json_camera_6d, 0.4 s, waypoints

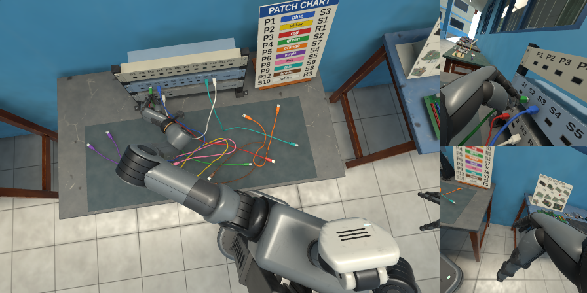R 731 233 941, -30 16 94, 19 -96 22, 96, tips 17 -13 122, 29 106 123, 6 107 125, -18 107 121. L -281 -199 1067, -17 -81 56, 96 -2 27, 0, tips 15 -40 123, 24 -48 124, 6 -49 125, -13 -41 62. Base. Camera 1196, 0 -21 -98
{"right": {"position": [0.731, 0.233, 0.941], "rotation": [-0.935, -0.246, -0.254, 0.191, -0.956, 0.221], "gripper": 0.096, "thumb": [0.017, -0.013, 0.122], "index": [0.029, 0.106, 0.123], "middle": [0.006, 0.107, 0.125], "ring": [-0.018, 0.107, 0.121]}, "left": {"position": [-0.281, -0.199, 1.067], "rotation": [0.207, -0.585, -0.784, 0.964, -0.017, 0.267], "gripper": 0.000, "thumb": [0.015, -0.040, 0.123], "index": [0.024, -0.048, 0.124], "middle": [0.006, -0.049, 0.125], "ring": [-0.013, -0.041, 0.062]}, "base": [0.000, 0.000, 0.000]}

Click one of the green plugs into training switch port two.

{"right": {"position": [0.730, 0.229, 0.942], "rotation": [-0.936, -0.247, -0.251, 0.192, -0.955, 0.227], "gripper": 0.096, "thumb": [0.017, -0.013, 0.122], "index": [0.029, 0.106, 0.124], "middle": [0.006, 0.107, 0.125], "ring": [-0.018, 0.107, 0.121]}, "left": {"position": [-0.282, -0.210, 1.070], "rotation": [0.211, -0.580, -0.787, 0.964, -0.011, 0.266], "gripper": 0.000, "thumb": [0.018, -0.048, 0.121], "index": [0.024, -0.044, 0.123], "middle": [0.006, -0.045, 0.123], "ring": [-0.013, -0.041, 0.063]}, "base": [0.000, 0.000, -0.002]}
